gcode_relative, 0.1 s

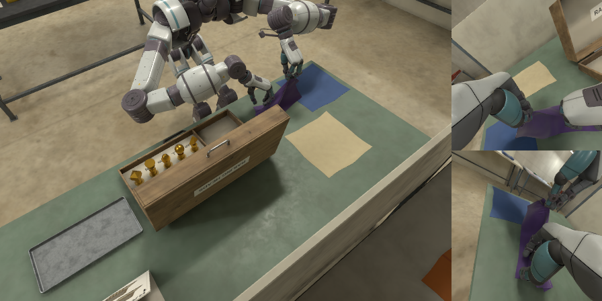R 624 -36 45, 2 1 -100, 56 83 2, 25, tips 21 35 153, 30 81 154, 6 80 154. L 677 82 167, 2 -1 -100, -100 0 -2, 0, tips 20 -47 154, 29 -58 153, 5 -60 154. Base. Camera 1421 -769 1056, -51 33 -79, 58 81 -4

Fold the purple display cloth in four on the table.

T1 G91 G1 X0.1 Y0.2 Z-5.8
